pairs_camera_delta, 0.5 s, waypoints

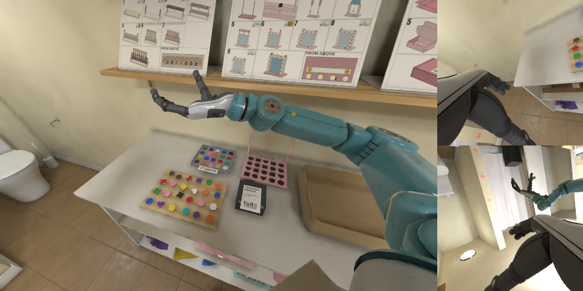R -98 -147 353, -68 -72 15, -72 60 -36, 96, tips 15 -12 123, 24 105 124, 6 106 125. L -485 172 271, 0 79 62, 41 56 -72, 96, tips 15 12 123, 21 -106 124, 4 -106 125. Base. Head -24 38. Camera 615, 0 -79 -62

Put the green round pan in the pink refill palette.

R: position x=+17 y=-18 z=+68 rotation rx=-62.2 ry=-3.2 rz=+23.1 index index_x=-1 index_y=+0 index_z=+0 | L: position x=+0 y=+0 z=+0 | base forward=+0 left=+0 turn_left=+0.0 | head pan=+0.2 tilt=-0.1
